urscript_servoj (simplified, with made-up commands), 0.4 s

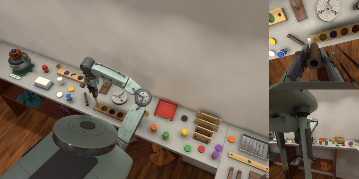R joints 0 115 -70 100 119 -104 108, 475 369 196, 0 0 -100, -2 -100 0, 30. Torso joints 618. Base. Camera -54 -419 1405, 46 39 -80, 63 -77 -1
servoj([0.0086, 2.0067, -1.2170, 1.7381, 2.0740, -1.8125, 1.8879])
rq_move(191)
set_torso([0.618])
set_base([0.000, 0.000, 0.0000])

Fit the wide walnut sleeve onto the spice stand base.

servoj([0.0296, 1.9412, -1.2943, 1.8430, 2.0069, -1.7189, 1.9143])
rq_move(201)
